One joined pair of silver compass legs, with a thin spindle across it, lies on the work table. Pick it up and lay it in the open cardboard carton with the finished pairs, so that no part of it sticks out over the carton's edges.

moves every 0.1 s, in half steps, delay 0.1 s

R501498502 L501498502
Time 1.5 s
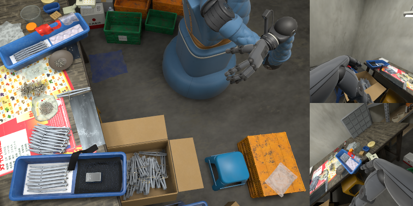C566 R459695482491549414414540531096t517487622i529606624m506607625r482607621e460683583 L572684371419558504514513598096t517513622i529394624m506393625r482393621e642732408

Lm500502500
L502496501m500519499r501511502
Lm500544486r504542495
Li500501500m500555464r505563468
Lm500542457r504552450
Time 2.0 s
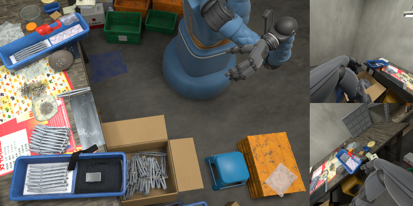C566 R459695482491550414414540532096t517487622i529606624m506607625r482607621e460683583 L572684371419558504514513598086t517513622i529394624m506426618r485421621e642732408

Lr501525456
R502496501 Lm500505486
Lm500502493r500501493
Lm500500495r500500495
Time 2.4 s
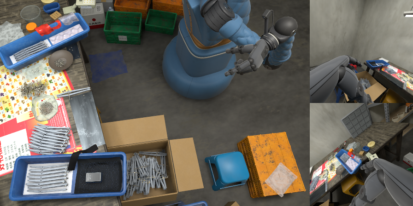C566 R459695482491550414414540532096t517487622i529606624m506607625r482607621e460683583 L572684371419558504514513598071t517513622i529395624m506456579r487461571e642732408

Lr500499496
L499498502
L496500501500502500500
L491502498501506502500
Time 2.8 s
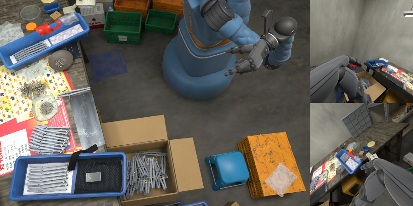C566 R459695482491549414414540532096t517487622i529606624m506607625r482607621e460682583 L572684371419558504514513598071t517513622i529395624m506456575r487460567e642732408

L487504498502508501500e489506484
L482506497502508501500e483506478
L479506498502508501500e483506478
L472508498502510499500e483506476
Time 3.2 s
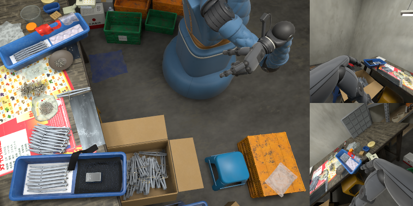C566 R459694482491549414414540532096t517487622i529606624m506607625r482607621e460682583 L568686370418557509520512597071t517513622i529395624m506456575r487460567e640733405

L468508497504512499500e478506469
L466510497504514501500e477506471
L462510499502514501500e473508470
L456510500502516499500e469508465
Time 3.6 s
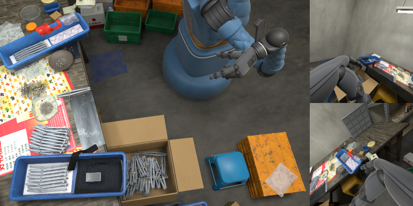C566 R459695482491550414414540532096t517487622i529606624m506607625r482607621e460683583 L561688369420557519529509595071t517513622i529395624m506456575r487460567e636735399

L452510499501516498500e466504462
L450510500503514497500e463504461
L448510501503514497500e462504461
L444512502501514498500e460502464
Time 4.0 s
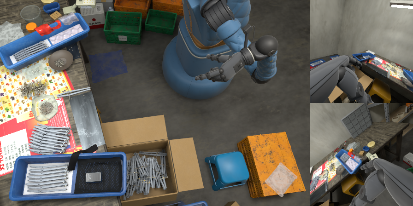C566 R459695482491550414414540532096t517487622i529606624m506607625r482607621e460682583 L550691369424557530540506591071t517513622i529395624m506456575r487460567e628737392

L442510502501512496500e460500464
L441510505500510494500e458496462
L441510505498508494500e456494465
L441510505498506492500e454492465
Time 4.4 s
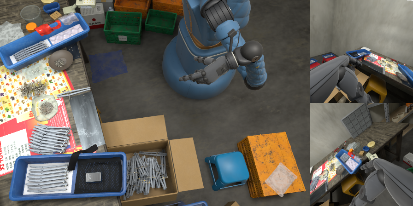C566 R459695482491550414414540532096t517487622i529606624m506607625r482607621e460682583 L537695369429560537549504587071t517513622i529395624m506456575r487460567e619737383

L439508505498506492500e454488465
L440510507497504490500e455486467
L442512509497500490500e456486471
L446512509500498492500e459486474
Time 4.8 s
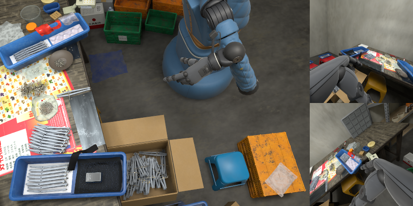C566 R459695481491550414414540532096t517487622i529606624m506607625r482607621e460682583 L523698370435565539552502585071t517513622i529395624m506456575r487460567e609735376

L448514509502496491500e460486476
L448516509504494491500e460488478
L451518510504492493500e461488482
L453520512506490492500e462490484
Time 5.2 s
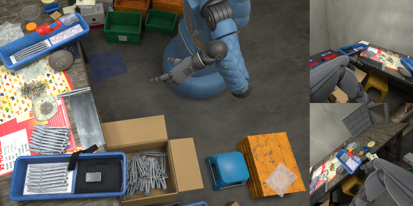C566 R459694482491550414414540532096t517487622i529606624m506607625r482607621e460682583 L511702371438569538549496587071t517513622i529395624m506456575r487460567e600732371

L455522511508488493500e465490487
L457522510507486494500e468490489
L460522512505486494500e468490489
L462520511505484494500e468488489
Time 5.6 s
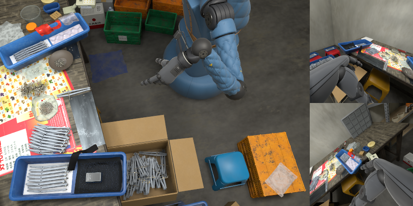C566 R460695482491550414414540532096t517487622i529606624m506607625r482607621e460682583 L501708373439571536540489591071t517513622i529395624m506456575r487460567e593730368

L464520511505484494500e468488489
L467518510503484495500e470486490
L469518509501484496500e472486489
L473514508499484498500e474486491
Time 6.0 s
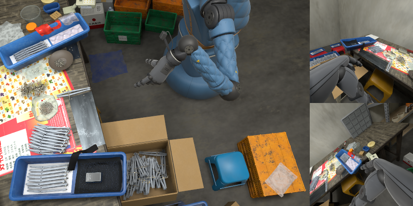C566 R459695482491550414414540532096t517487622i529606624m506607625r482607621e460682583 L493713375438572530528485595071t517513622i529395624m506456575r487460567e586727365

L475514507498484499500e477486492
L479514506496484499500e477484494
L480512504496484501500e480486495
L482512503496484501500e479486494
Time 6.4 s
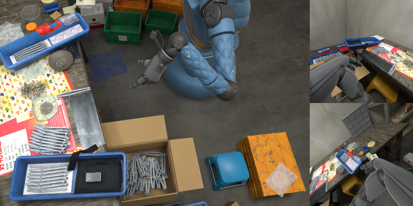C566 R460694482491549414414540532096t517487622i529606624m506607625r482607621e460682583 L487716376436574521516487598071t517513622i529395624m506456575r487460567e581724364

L486510502496484501500e480486495
L488508501496486501500e484488494
L491506498495486504500e484488496
L493506498495486504500e485490498
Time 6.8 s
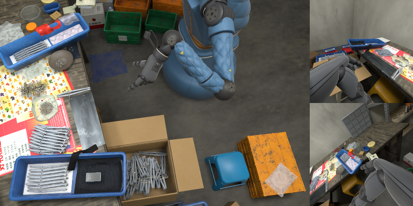C566 R460695482491550414414540532096t517487622i529606624m506607625r482607621e460682583 L483719375433573511505490599071t517513622i529395624m506456575r487460567e577720363

L493504498495486504500e485490498
L495502497495488504500e487490498
L496504495495488504500e489492497
L496504495493490504500e489492499
